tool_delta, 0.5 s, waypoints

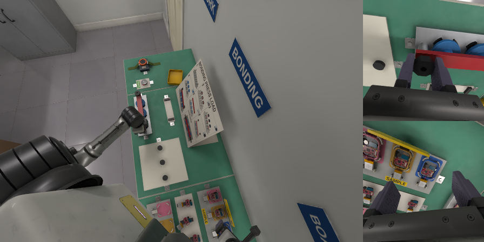R 200 728 -229, 16 98 9, 71 -5 -70, 94. L -223 769 254, 0 100 0, -15 0 99, 32. Base. Head 41 69. Camera 845, 0 93 36, 100 0 0

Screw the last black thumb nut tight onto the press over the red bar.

R500500500 L500500500500500613494 B500500500
